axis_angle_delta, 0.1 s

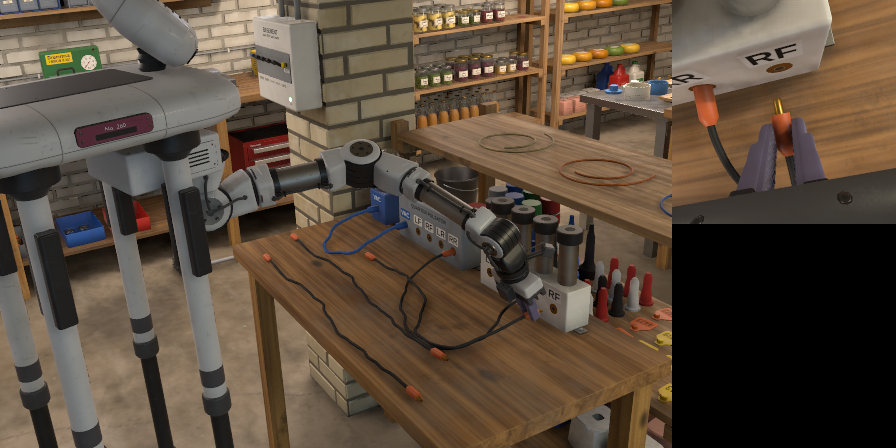R 722 -505 52, 41 -7 -91, -24 -97 -3, 15. Base. Camera -484 -1316 858, 59 71 -38, 75 -66 -6

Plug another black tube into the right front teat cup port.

position: 1.5 -1.2 0.0; rotation: -0.69 -0.50 -0.52 0.1; gripper: 0.0
